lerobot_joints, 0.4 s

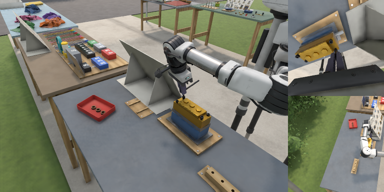R joints -21 102 82 106 59 98 -77, 568 -250 171, -30 6 -95, -19 -98 0, 5. Torso joints 608. Base. Camera 1115 219 639, -48 -66 -58, -81 58 0
{"j1.pos": -20.9, "j2.pos": 102.3, "j3.pos": 82.1, "j4.pos": 106.3, "j5.pos": 58.6, "j6.pos": 98.2, "j7.pos": -77.5, "grip.pos": 5, "t1.pos": 607.7, "forward.pos": 0.0, "left.pos": 0.0, "turn_left.pos": 0.0}

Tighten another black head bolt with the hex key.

{"j1.pos": -25.1, "j2.pos": 106.6, "j3.pos": 79.5, "j4.pos": 120.1, "j5.pos": 70.8, "j6.pos": 90.3, "j7.pos": -85.4, "grip.pos": 0, "t1.pos": 607.6, "forward.pos": 0.0, "left.pos": 0.0, "turn_left.pos": 0.0}
